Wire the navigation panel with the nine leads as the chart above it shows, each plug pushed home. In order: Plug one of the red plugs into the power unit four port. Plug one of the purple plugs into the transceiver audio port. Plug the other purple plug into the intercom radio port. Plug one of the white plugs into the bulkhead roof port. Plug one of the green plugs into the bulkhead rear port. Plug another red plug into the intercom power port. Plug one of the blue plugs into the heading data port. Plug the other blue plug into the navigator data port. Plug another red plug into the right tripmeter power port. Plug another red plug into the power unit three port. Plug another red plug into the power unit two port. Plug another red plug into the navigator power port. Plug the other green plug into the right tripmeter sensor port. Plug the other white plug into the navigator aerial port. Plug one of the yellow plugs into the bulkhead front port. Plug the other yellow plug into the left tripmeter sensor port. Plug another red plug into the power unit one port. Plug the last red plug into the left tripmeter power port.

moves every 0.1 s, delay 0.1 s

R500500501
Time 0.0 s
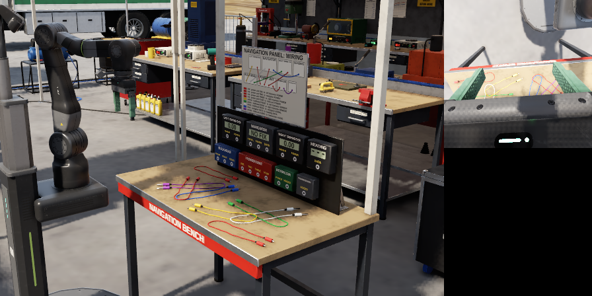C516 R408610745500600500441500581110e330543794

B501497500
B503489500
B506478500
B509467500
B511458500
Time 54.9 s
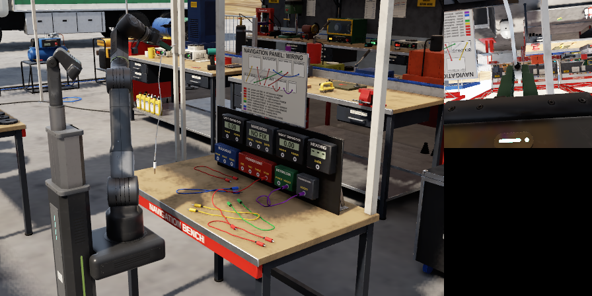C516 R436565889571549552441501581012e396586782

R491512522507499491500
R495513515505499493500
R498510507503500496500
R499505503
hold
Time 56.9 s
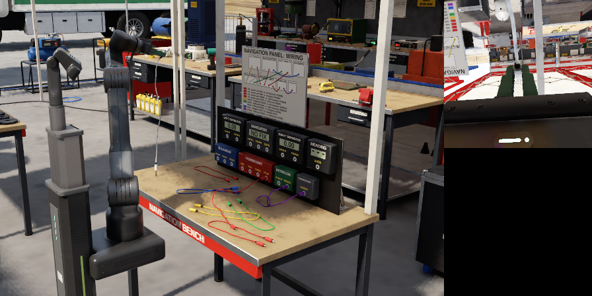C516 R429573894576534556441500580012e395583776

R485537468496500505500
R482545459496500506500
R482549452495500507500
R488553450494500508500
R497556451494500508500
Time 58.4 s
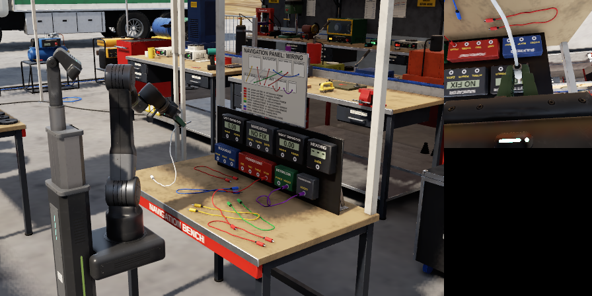C516 R455652863556572541440500580012e404578756

R535556534495500506500
R532558529495500507500
R528558524496500506500
R525558521496499506500
R525551520497499505500
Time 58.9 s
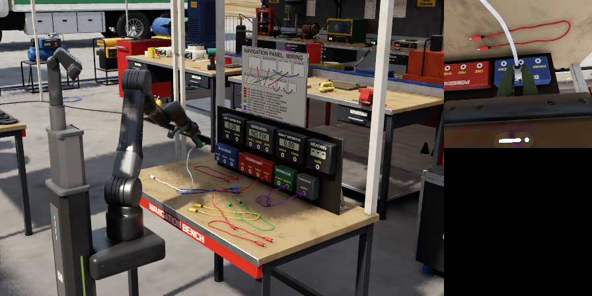C516 R473683880546582533441500581012e415589788

R527541520498500503500
R525529518
R523521516
R516513511
R510508506
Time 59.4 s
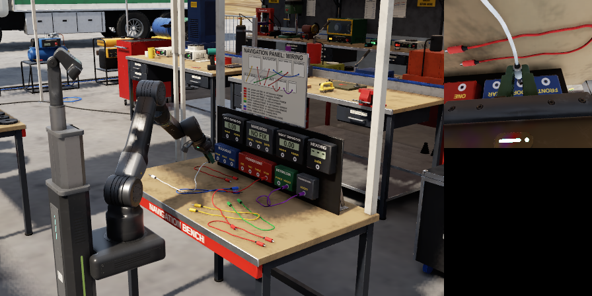C516 R487704890542586530441500580012e425602806

R504502502
R501500500
hold
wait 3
R499499500
hold
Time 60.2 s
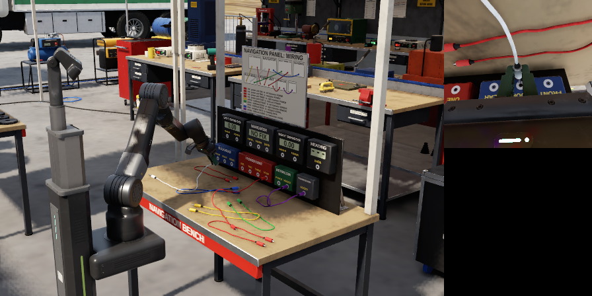C516 R489706892542585531441500580012e427604808

hold
hold
R503498501
R506498503
R508499504
R508499505
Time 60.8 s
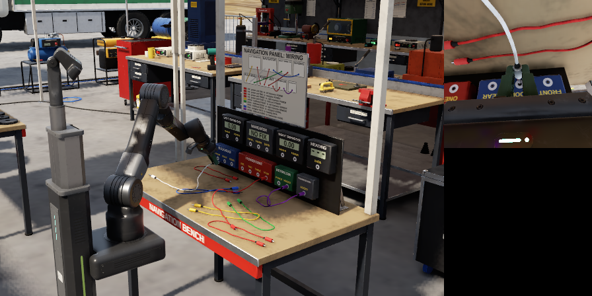C516 R491706893542585531441500580012e427605809

R509499506
R511499507
R512499508
R514499509501500499500
R513499509
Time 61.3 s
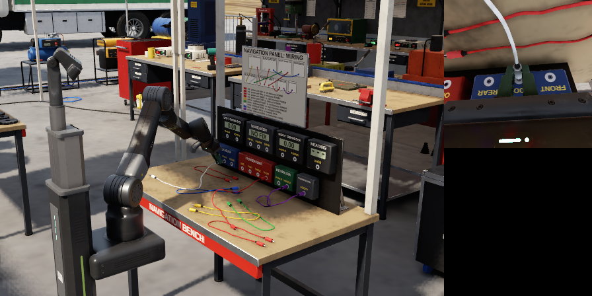C516 R495706897542586530441500581012e430609812

R513499509
R509499506
hold
hold
R504499502
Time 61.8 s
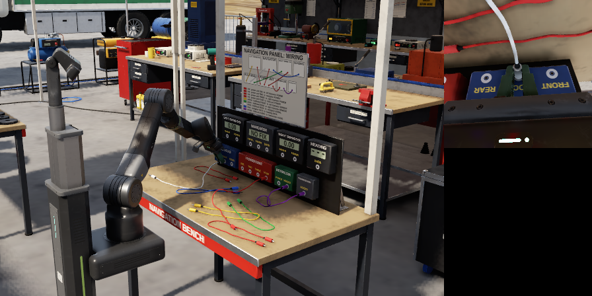C516 R498706899542586530441501581012e432611814

R500498500502499499516
R500498499
hold
hold
R499498498
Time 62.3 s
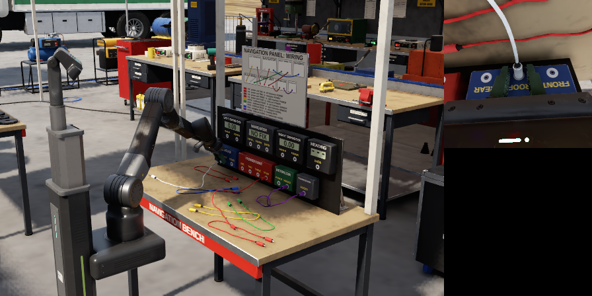C516 R498706899542585531440500580028e432610813

R496494497
R493490494
R486483486500498500500
R481478478500496500500
R478476467500492500500
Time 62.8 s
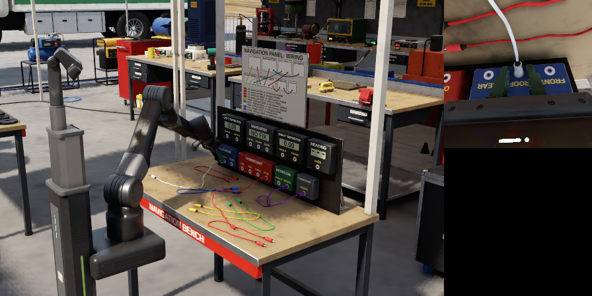C516 R495702896542585532439500579028e429606809

R480480458500488501500
R490487450499485501500
R500494446499484500500
R508500444499484501500
R511502442499484501500
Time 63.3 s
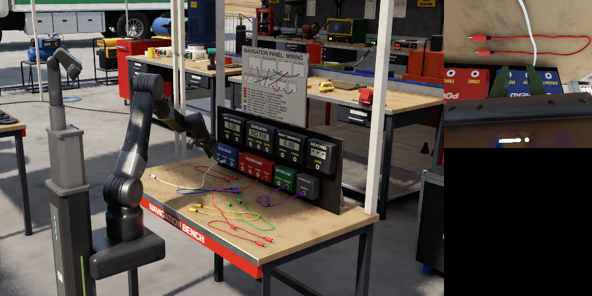C516 R488694874533585540423500564028e424591789

R513503441499484501500
R513502441499484500500
R513502441499484500500
R512503441499484500500
R513503441499484500500
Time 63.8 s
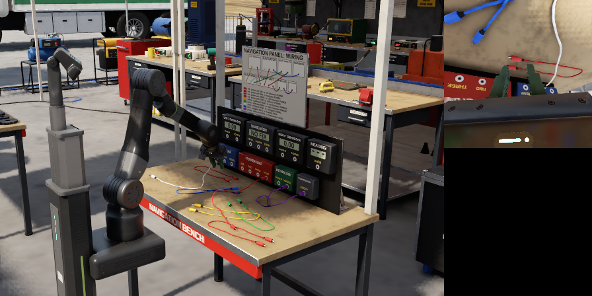C516 R494695843520586547408500539028e427584771

R513503442499484500500
R513503442498484500500
R513503441498484500500
R512503441499484500500
R512504442499484501500
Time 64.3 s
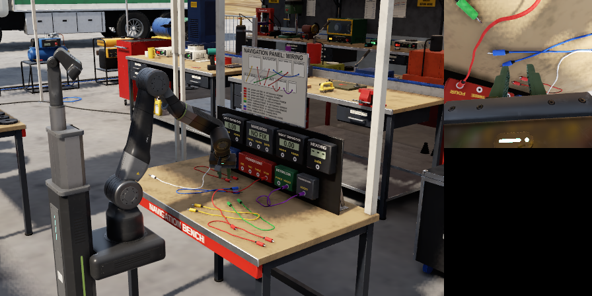C516 R501697811506586550401501510028e433583758

R512505445498484501500
R511507450498485500500
R507512465498487499500
R503517481499489500500
R500517494499492500500
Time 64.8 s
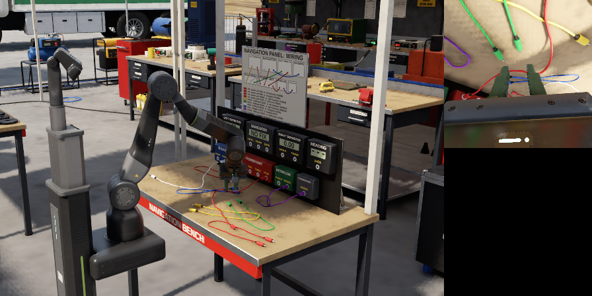C516 R507700785492587549401501483028e443585751

R498514501499495500500
hold
R499502501
hold
hold
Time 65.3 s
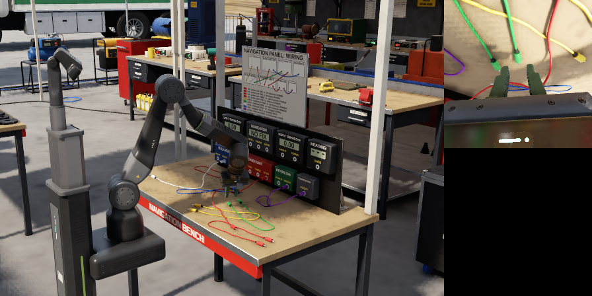C516 R507706784488587547403500475028e449588753

R499499500
hold
R499499501
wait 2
R498500500
hold
R499499500
R499502501500499500500
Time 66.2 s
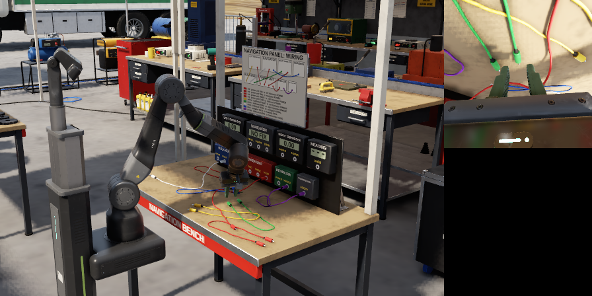C516 R507706784488587547403500475028e449588753

R499509504500498500500
R498516507500497500500
R497520508500497500500
R497519508500497500500
R497516507
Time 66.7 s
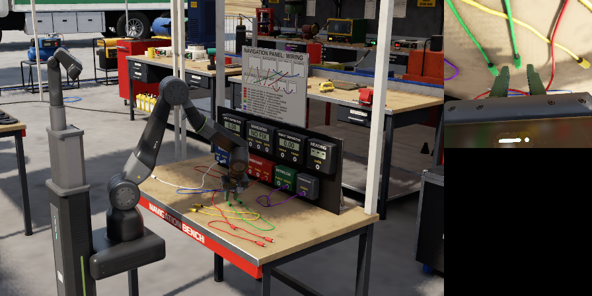C516 R506712787486587546404500471028e453590755

R498511505
R498508503
R498504502500500499472
R499501501
hold
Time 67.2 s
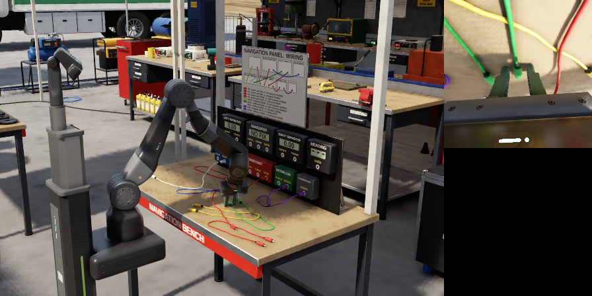C516 R506719789485587546405500470028e457593758

hold
hold
hold
R500499497499500500500
R501498492498500499500
R504496484495500498500
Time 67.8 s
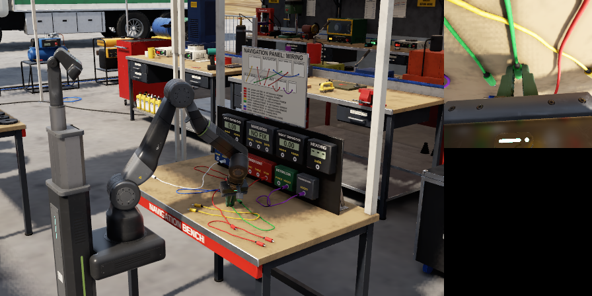C516 R506719789486588545405500470012e457593758

R507494475491500497500
R509491469483500495500
R508485468474500492500
R508474473475501492500
R509462481485503495500
